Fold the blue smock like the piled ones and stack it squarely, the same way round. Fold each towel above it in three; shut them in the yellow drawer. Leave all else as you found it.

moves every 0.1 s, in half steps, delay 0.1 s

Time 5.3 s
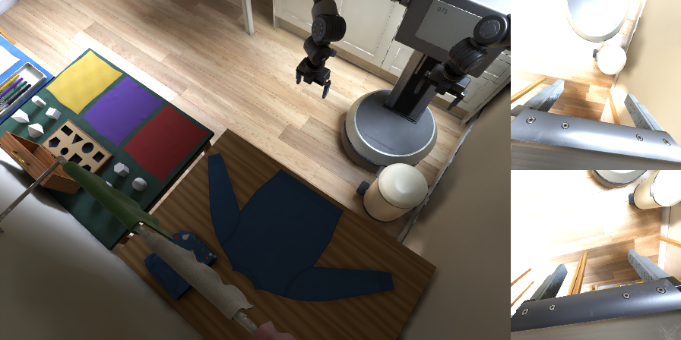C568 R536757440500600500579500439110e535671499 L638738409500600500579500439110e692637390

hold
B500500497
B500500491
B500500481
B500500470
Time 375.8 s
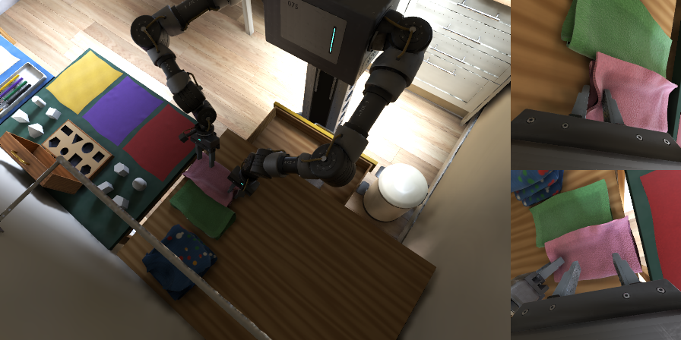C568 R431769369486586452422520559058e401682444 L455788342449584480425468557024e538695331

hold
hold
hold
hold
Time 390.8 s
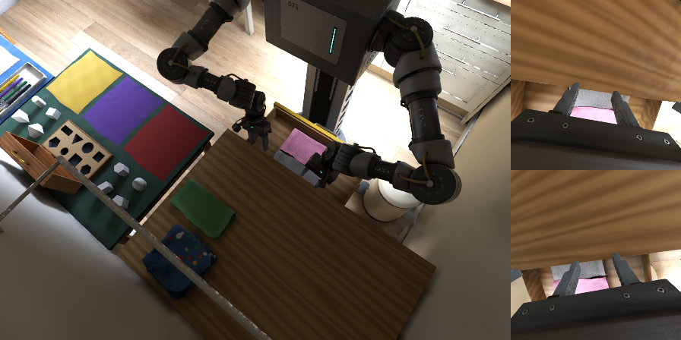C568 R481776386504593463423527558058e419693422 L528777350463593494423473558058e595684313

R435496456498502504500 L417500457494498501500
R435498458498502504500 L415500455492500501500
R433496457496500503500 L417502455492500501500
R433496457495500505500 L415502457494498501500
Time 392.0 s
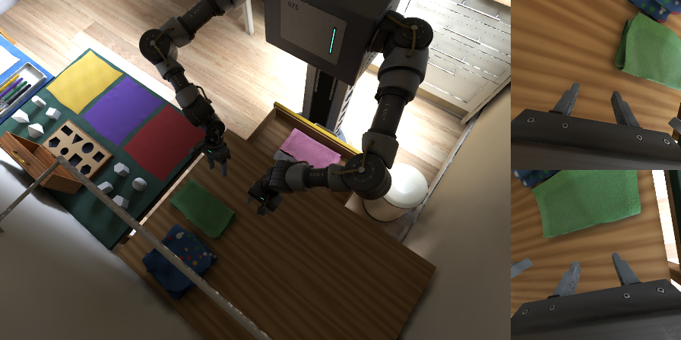C568 R440773359494590457422523559058e408686433 L477777323462591482422479559058e554683319

R435496456497500506500 L417500457494498501500
R435496456495500505500 L417500457494498503500
R435498458495502505500 L417500457492498503500
R436498460 L421502458
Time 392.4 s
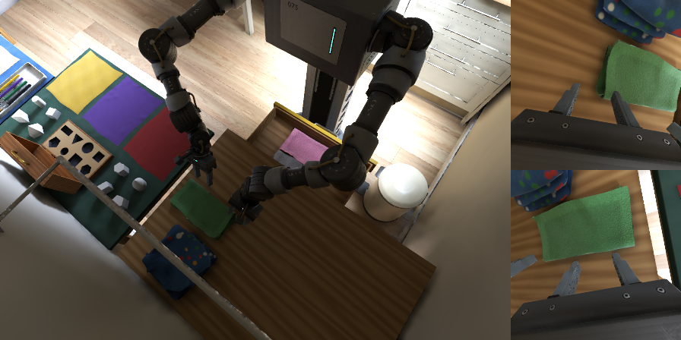C568 R429773351491589455422522559058e408684432 L462778315462590478422481559058e540685326

R461496475498502504500 L449500475496500501500
R485498490 L481500490
hold
R504498500500500500500
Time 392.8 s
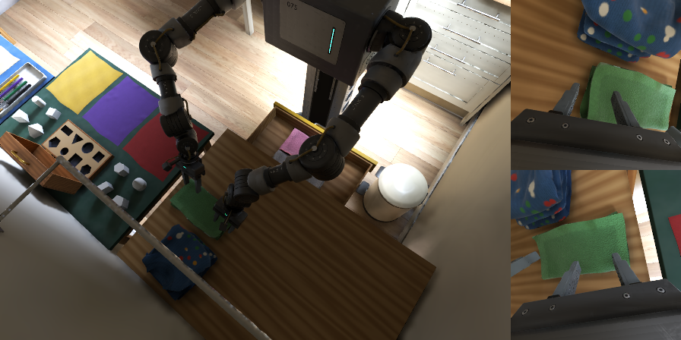C568 R418773345489588454422521559058e410684430 L448778309461589475422482560058e530687334

hold
hold
L498520502
L498540502
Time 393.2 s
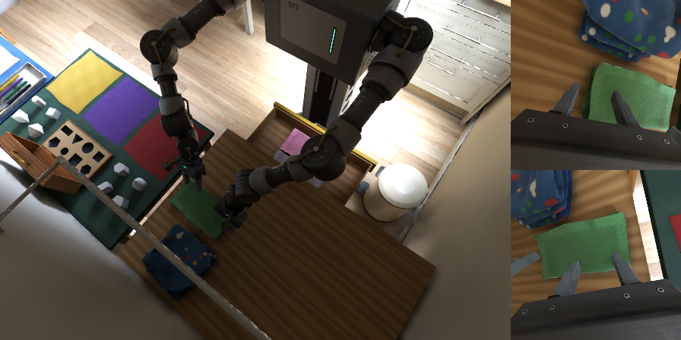C568 R419773345489588454422521559058e410684430 L449778309461588475422482560058e531687334

L498552504
L497548506
L500532504
hold
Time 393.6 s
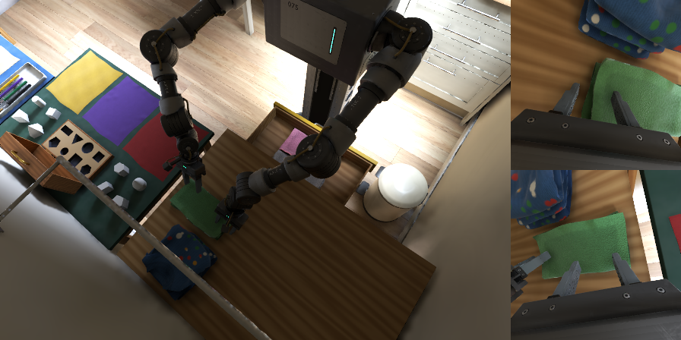C568 R419773345489588454422521559058e410684430 L448787309461589475422482560058e528694338

L500500500
hold
hold
hold
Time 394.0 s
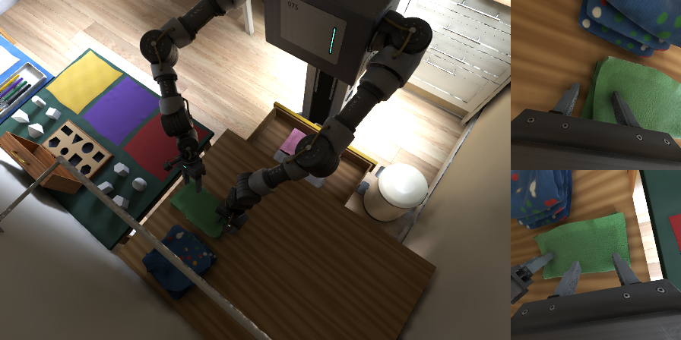C568 R419773345489588454422521559058e410684430 L448788309461588475422482560058e528695339

L494500503502500502492
L489500507503500504500
L491502507503500504500
L496502503502500502492
hold
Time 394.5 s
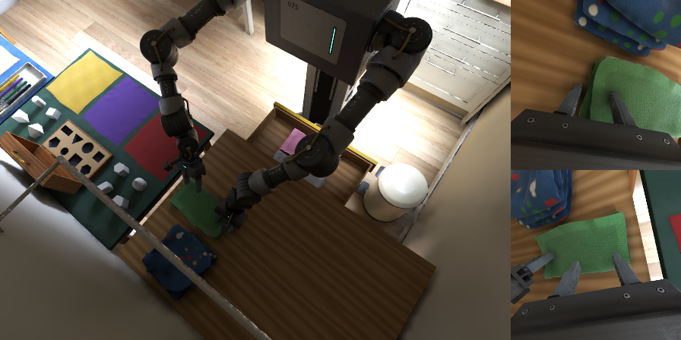C568 R419773345489588454422521559058e410684430 L447788310459588476422480559044e528695339

hold
L500500500
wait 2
L496500503503500504492
L491500507507500509500
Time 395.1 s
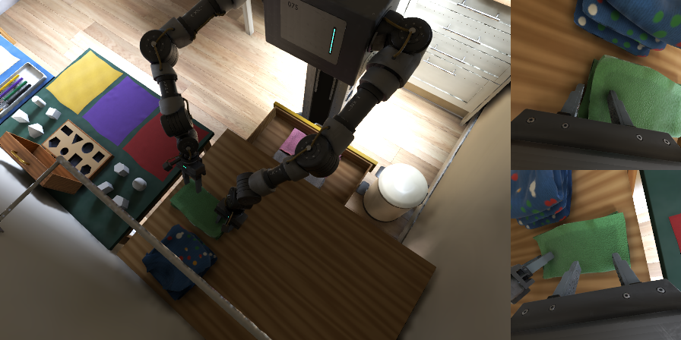C568 R419773345489588454422521559058e410684430 L447788310459588476422479559044e528696339

L493502507
L495502505
L498502502500500500495
hold
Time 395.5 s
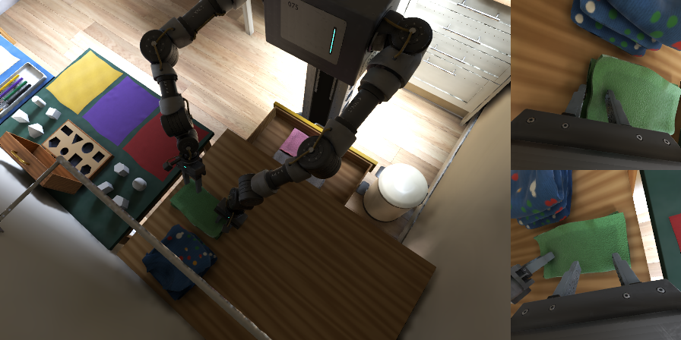C568 R419773345488588454422521559058e410684430 L446788311455587479423475559036e529696338

hold
hold
L500500500
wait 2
L496502503505500507492
L493502505509500511500
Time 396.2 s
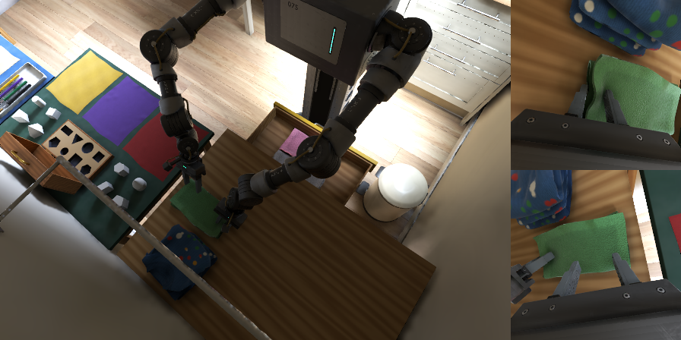C568 R419773345489588454422521559058e410684430 L445788312455587479423475559031e529696338

L496502503509500509492
L498502502503500504497
hold
hold
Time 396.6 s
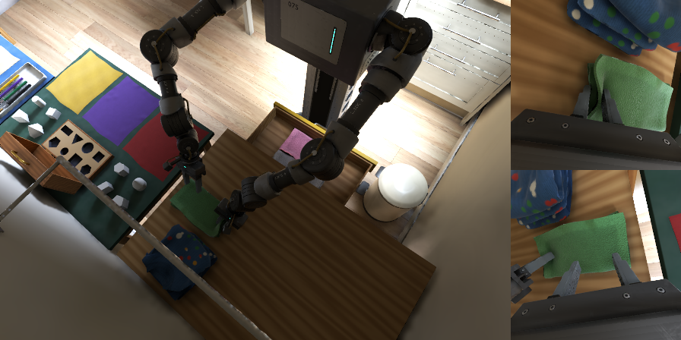C568 R419773345488588454422521559058e410684430 L445788312450585483425467557021e531698337

hold
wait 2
L498502502502500502492
L496502501
L496502503503500504500
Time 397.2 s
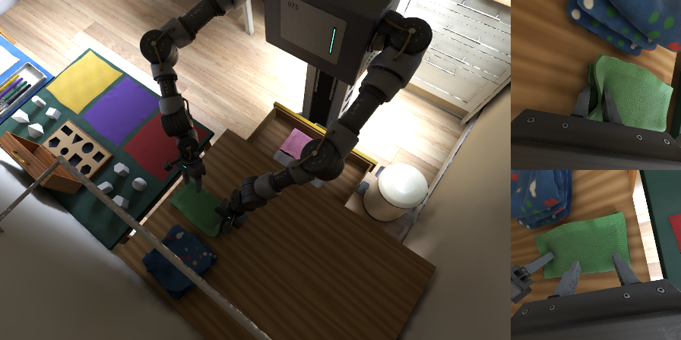C568 R419773345489588454422521559058e410684430 L444788312450585483425467557021e532698337

L496502501503500504494
hold
L500504500500500500496
hold
